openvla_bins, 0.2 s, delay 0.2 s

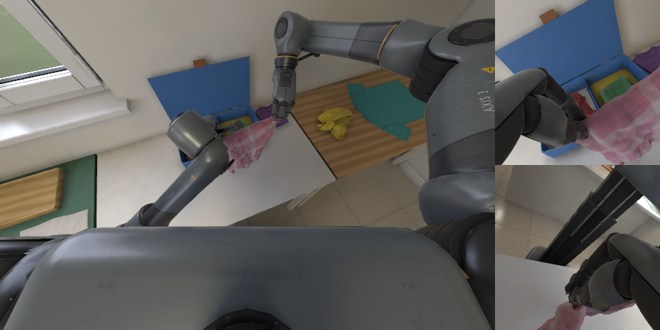R 121 -172 562, 0 45 89, -10 89 -45, 0, tips 13 42 124, 24 48 124, 6 53 127, -13 48 121. L -91 -83 542, 21 37 90, 37 83 -43, 0, tips 15 -40 124, 24 -51 125, 6 -49 124, -13 -47 121. Base. Head 0 63. Camera 745, 0 -45 -89

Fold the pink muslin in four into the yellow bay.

128 128 128 128 128 127 0 128 128 128 128 128 128 128 128 128 128 128 128 128 127 127 128 127 128 0 128 128 128 128 128 128 128 128 128 128 128 128 128 128 128 128 128
